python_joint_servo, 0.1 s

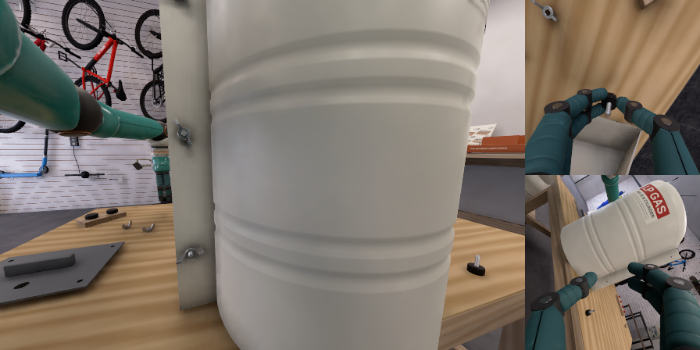R joints 59 100 -54 94 13 79 79, 450 -285 817, -1 100 -1, 36 1 93, 40, tips 0 -29 146, 12 28 147, -12 28 146. L joints 63 86 -19 40 82 -89 -143, 479 713 685, 2 1 -100, 38 92 1, 11, tips 0 13 145, 12 -14 146, -12 -16 146. Torso joints 261. Base. Head 34 7. Camera 160 52 846, 82 56 -13, 56 -83 0
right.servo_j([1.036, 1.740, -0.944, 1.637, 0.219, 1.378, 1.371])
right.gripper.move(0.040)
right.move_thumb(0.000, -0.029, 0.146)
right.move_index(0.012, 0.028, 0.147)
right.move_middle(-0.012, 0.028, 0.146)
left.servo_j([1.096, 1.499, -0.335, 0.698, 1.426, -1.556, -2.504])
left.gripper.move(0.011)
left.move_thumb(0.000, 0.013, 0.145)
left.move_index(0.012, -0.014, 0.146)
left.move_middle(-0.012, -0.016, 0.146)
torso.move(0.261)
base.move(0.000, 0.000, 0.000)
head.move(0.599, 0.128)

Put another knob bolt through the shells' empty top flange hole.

right.move_thumb(0.000, -0.028, 0.145)
right.move_middle(-0.012, 0.028, 0.147)
left.servo_j([1.104, 1.511, -0.332, 0.705, 1.426, -1.573, -2.501])
left.gripper.move(0.000)
left.move_thumb(0.000, -0.007, 0.135)
left.move_index(0.012, 0.001, 0.139)
left.move_middle(-0.012, 0.001, 0.139)
